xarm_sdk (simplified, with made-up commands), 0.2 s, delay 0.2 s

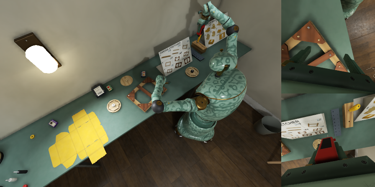R 521 -434 1177, 0 -1 -100, -19 -98 1, 42. L 451 252 898, -1 -1 -100, -68 73 0, 108. Base. Camera 58 787 1999, 41 -31 -86, -71 -70 -9
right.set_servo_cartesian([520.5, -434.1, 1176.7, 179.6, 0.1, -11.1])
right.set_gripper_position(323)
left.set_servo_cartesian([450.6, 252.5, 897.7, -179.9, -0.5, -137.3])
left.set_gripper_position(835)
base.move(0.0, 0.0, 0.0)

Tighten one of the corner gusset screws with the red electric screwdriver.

right.set_servo_cartesian([520.3, -433.6, 1177.8, 179.6, 0.1, -11.1])
right.set_gripper_position(248)
left.set_servo_cartesian([450.4, 252.7, 897.7, -179.9, -0.5, -137.3])
base.move(30.0, 119.4, 2.0)
